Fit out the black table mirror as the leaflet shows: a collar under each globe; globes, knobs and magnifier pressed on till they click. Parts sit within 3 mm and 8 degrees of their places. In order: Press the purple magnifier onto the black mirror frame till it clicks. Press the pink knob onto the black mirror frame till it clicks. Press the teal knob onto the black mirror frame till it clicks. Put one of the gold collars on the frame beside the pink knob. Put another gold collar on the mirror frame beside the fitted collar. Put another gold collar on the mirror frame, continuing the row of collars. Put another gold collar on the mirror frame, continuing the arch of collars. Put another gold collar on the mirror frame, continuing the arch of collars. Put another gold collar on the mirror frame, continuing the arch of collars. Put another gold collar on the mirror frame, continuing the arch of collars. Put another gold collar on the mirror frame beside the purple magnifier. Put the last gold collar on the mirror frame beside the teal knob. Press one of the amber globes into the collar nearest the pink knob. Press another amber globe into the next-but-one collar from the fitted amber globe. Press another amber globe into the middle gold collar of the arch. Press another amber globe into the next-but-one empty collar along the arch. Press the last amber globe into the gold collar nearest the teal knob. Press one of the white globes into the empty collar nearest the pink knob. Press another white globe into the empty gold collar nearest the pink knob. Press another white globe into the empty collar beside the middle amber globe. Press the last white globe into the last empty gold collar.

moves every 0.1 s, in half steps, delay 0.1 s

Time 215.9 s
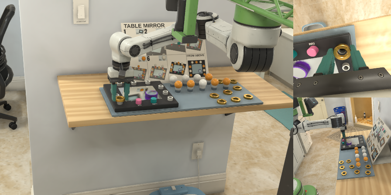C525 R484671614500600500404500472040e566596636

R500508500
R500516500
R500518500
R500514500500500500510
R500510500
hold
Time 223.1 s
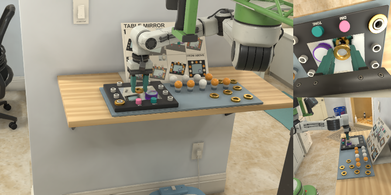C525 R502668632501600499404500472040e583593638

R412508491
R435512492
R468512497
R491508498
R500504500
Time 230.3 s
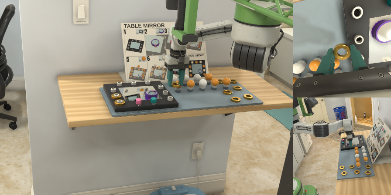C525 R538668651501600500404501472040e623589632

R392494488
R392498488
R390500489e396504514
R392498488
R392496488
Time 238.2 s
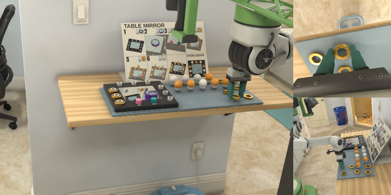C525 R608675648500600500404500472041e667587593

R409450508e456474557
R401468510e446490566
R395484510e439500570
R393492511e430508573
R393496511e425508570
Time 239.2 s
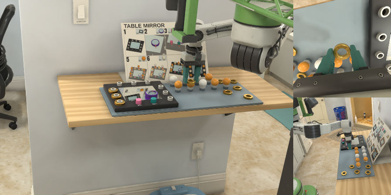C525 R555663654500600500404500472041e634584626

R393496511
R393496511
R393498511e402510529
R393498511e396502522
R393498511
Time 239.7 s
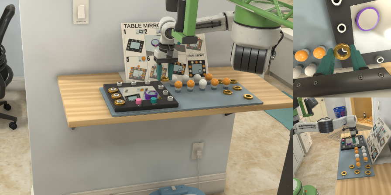C525 R527663657500600499404500472041e608587636

R393500511
R393498511
R395502510e391510497
R395508510e388510489
R399514511
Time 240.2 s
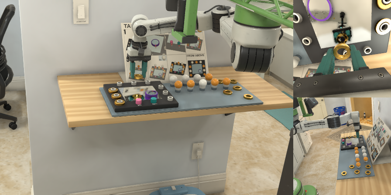C525 R498663660500600499404500472041e579590638

R423526508
R454532505
R480528504
R494516502
hold
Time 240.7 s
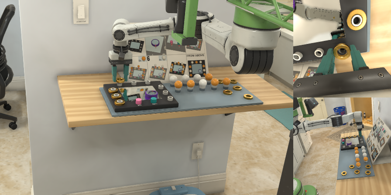C525 R481670662500600500404500472041e561596634

hold
hold
R500508500
R501516502
R500518500
R502514499500500500510
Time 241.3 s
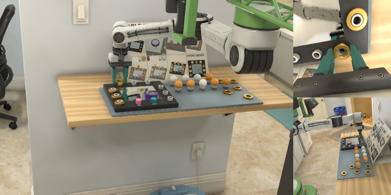C525 R480672662500600500404500472041e560598634

R500510500
hold
R500500500
hold
hold
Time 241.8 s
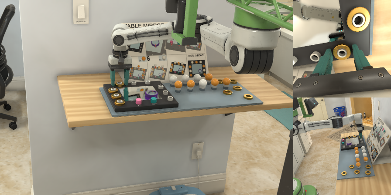C525 R480675662500600500404500472051e560599634

R502476499
R510452499
R542442502
R576452503e580458518
R598468507e597462517
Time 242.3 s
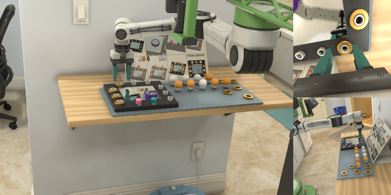C525 R484667662500600500404500472051e565595636

R605482502
R607492504
R607496504e600486500
R606500504
R606500504
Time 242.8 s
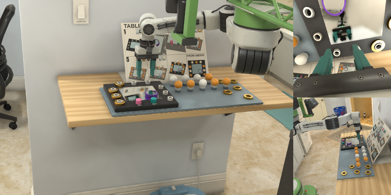C525 R511662664500600500404500472051e593588638

R606498506e597490482
R607498504e595486476
R607500504e590490473
R606500504e585496471
R606500506e583494465
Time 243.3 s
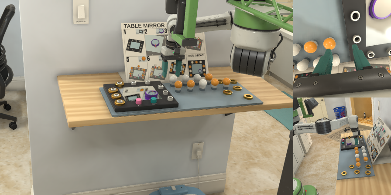C525 R540662665500600500404500471051e618586633

R606500504e582490459
R606500504e579492456
R606500504e576492453
R608500506
R606500504
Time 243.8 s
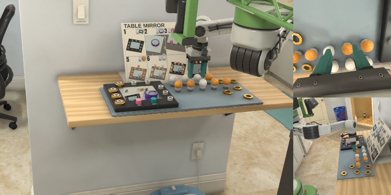C525 R568662666500600500404500472051e640584622

R606506504
R604514505e554502451
R597528505e547510455
R587542504e539520461
R557554502e523532479
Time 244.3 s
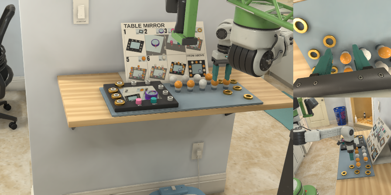C525 R596665667500600500404500472051e656585608

R525554501e508530493
R506536500
R502518499
hold
hold
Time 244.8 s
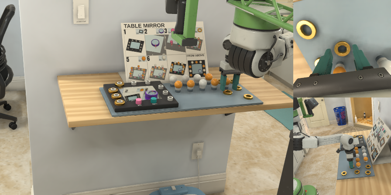C525 R604676667500600500404500471051e658591606

hold
R500506500
R500514500
R499518498
R499514498500500500460
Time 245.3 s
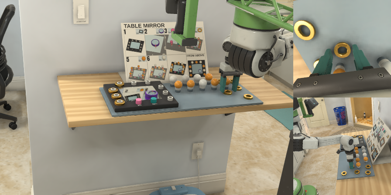C525 R604678667500600500404500472051e658593606

R500508500500500500460
R500504500500500500460
hold
hold
R500500500500500500460
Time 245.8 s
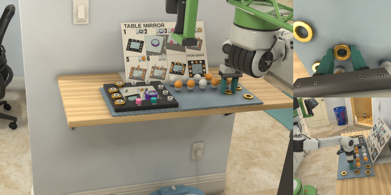C525 R604680667500600500404500472041e658594606

R500500500500500500490
R500500500500500500490
R500500500500500500490
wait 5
R500472500
R496442501
R479420500e493450504
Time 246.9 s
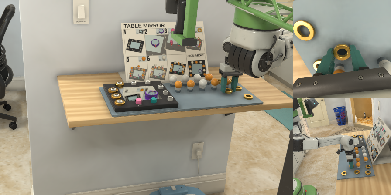C525 R604676667500600500404500472041e658593606

R454416499e481442514
R425432499
R402460500
R391484499
R389498497e433502557
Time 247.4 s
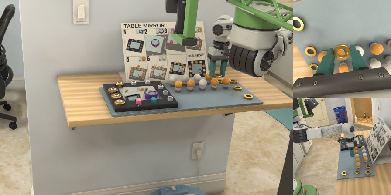C525 R586660667500600500404500472041e652583612

R387504498e430500554
R387508498e424510554
R389510499e419514551
R389510499e419512545
R387508500e411516543
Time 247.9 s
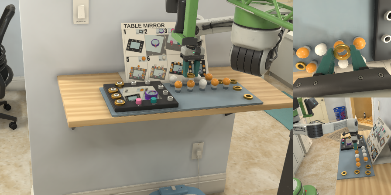C525 R556662667500600500404500472041e632584626

R387510498e409516537
R387510498e405514532
R389508499e405514526
R389508499e400514521
R389510497e400518515
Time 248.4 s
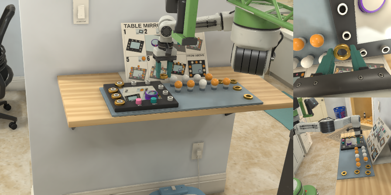C525 R526665667500600500404500472041e607588636

R387512498e394516508
R391512499
R412516499
R437518500
R466516499
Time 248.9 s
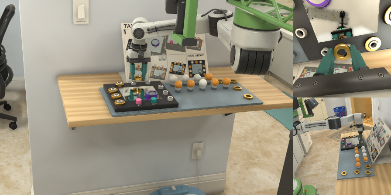C525 R499669667500600499404500472041e580593638

R487510500
R500504500
hold
hold
R500508500
R500516500
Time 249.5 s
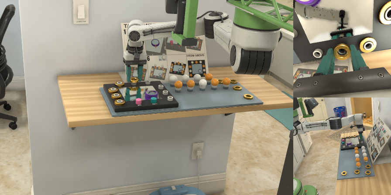C525 R496671667500600500404500472041e576596638

R500518500
R500514500500500500510
R499510498
hold
R502500499
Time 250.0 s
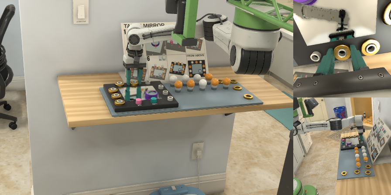C525 R496675667500600500404500472041e575598638

hold
R500500500
hold
hold
hold
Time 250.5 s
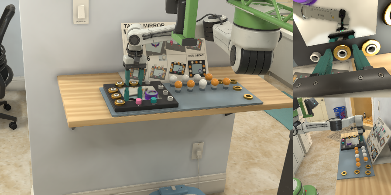C525 R496675667500600500404500472051e575599638

R504474499e507476502
R512450499
R545444497
R580456495
R603470495e604472500
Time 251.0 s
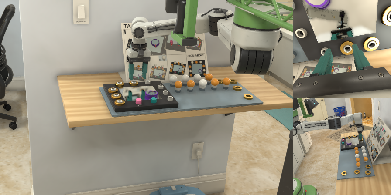C525 R503666666500600500404500472051e580593638

R606486492e605478494
R608496491e603484488
R610500492e599490483
R608500493e598488477
R608504491e594492472
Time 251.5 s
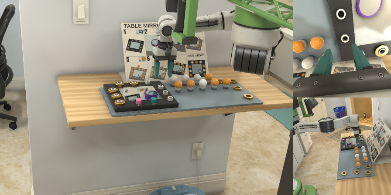C525 R531663664500600500404500472051e608587636

R608502491e592494467
R610502492e591494461
R608502493e589490455
R608502493e585488450
R608502491e580492447
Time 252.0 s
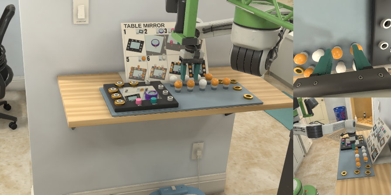C525 R560664662500600500404500472051e633585626

R608502491e575492444
R608500493
R608502493
R608502493
R608504491e556492435
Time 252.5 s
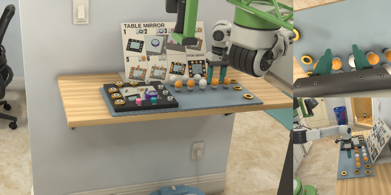C525 R589665660500600500404500471051e653584610

R608506491e552492435
R606508492e545498439
R605518494e538506445
R596530494e535514448
R567542495e523524466
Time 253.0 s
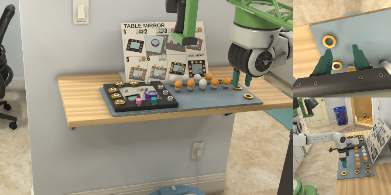C525 R618668658500600500404500471051e667583594

R537548497e511528486
R514536498
R504516499
hold
hold
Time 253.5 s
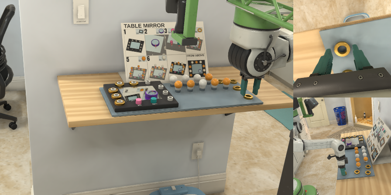C525 R625676657500600500404500472051e670589589

R500500500
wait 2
R500506500
R500514500
R500516500
R500514500500500500460
